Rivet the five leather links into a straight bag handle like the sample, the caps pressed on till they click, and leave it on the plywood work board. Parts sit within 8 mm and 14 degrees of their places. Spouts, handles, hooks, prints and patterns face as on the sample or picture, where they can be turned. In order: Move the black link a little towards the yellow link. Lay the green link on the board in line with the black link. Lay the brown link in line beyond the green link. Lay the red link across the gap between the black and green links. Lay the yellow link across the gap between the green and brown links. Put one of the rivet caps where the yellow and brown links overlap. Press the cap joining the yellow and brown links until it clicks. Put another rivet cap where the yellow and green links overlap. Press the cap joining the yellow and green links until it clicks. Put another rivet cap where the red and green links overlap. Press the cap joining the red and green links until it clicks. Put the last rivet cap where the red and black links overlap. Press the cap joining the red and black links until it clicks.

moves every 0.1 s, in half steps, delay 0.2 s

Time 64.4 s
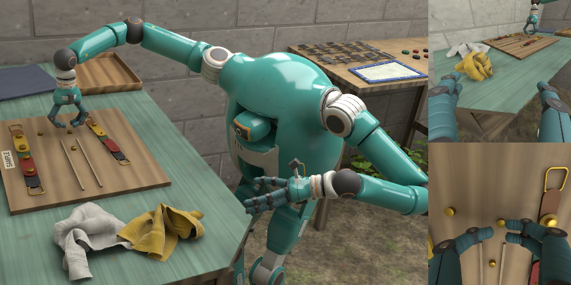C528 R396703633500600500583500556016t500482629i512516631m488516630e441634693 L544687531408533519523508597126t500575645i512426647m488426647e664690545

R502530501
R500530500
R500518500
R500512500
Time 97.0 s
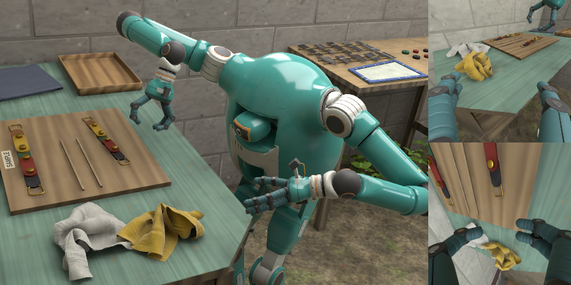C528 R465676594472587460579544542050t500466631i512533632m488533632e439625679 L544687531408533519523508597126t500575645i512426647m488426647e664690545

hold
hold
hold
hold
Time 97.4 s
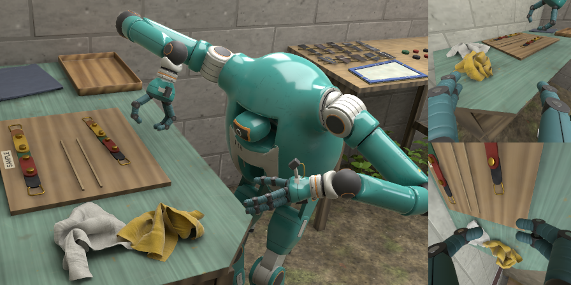C528 R466676594471587460579545541050t500466631i512533632m488533632e439625679 L544687531408533519523508597126t500575645i512426647m488426647e664690545

R500502500
hold
R500502500
hold
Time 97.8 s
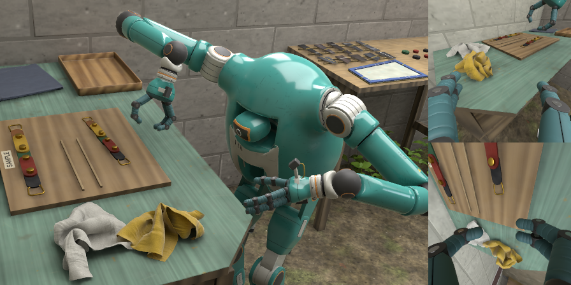C528 R466676594471587460579545541050t500466631i512533632m488533632e439625679 L544687531408533519523508597126t500575645i512426647m488426647e664690545

hold
hold
hold
hold
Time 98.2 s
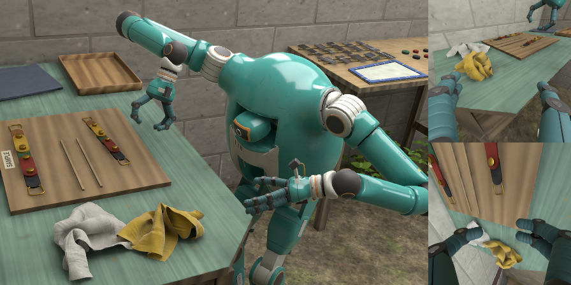C528 R466676594471587460579545541050t500466631i512533632m488533632e439625679 L544687531408533519523508597126t500575645i512426647m488426647e664690545

done
